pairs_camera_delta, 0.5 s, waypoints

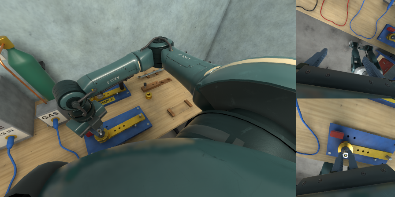R -195 125 447, 1 64 77, 53 -65 54, 16. L -397 210 67, 0 64 77, 75 -50 42, 110. Base. Head -41 50. Camera 512, 0 -64 -77

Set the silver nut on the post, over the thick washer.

R: position x=-1 y=+4 z=+5 rotation rx=-0.1 ry=-0.5 rz=+0.4 grip=-16 | L: position x=+0 y=+0 z=+0 | base forward=+0 left=+0 turn_left=+0.0
